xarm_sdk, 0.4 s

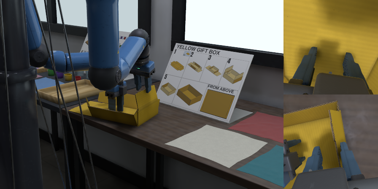R 436 -102 133, 30 11 -95, 11 -99 -8, 35. L 413 26 15, 0 0 -100, -99 -12 0, 50. Base. Camera -770 -973 553, 77 56 -29, 59 -81 1
right.set_servo_cartesian([436.3, -101.7, 133.4, -175.0, -17.8, 4.5])
right.set_gripper_position(321)
left.set_servo_cartesian([412.6, 26.2, 14.8, -180.0, -0.1, -83.3])
left.set_gripper_position(455)
base.move(0.0, 0.0, 0.0)

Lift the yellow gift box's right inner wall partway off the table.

right.set_servo_cartesian([443.4, -155.0, 151.1, -174.8, -17.9, 5.0])
right.set_gripper_position(320)
left.set_servo_cartesian([411.3, 26.3, 9.6, -180.2, -0.2, -83.4])
left.set_gripper_position(456)
